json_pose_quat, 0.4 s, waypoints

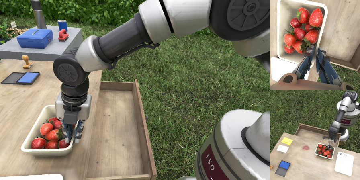R 649 -110 207, 15 0 -99, -99 0 -15, 15. Camera 521 200 626, -15 -79 -59, -99 10 11
{"arm": {"position": [0.649, -0.110, 0.207], "rotation": [0.053, -0.705, 0.705, -0.056], "gripper": 0.015}}

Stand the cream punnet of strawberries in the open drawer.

{"arm": {"position": [0.649, -0.110, 0.206], "rotation": [0.056, -0.705, 0.705, -0.055], "gripper": 0.001}}
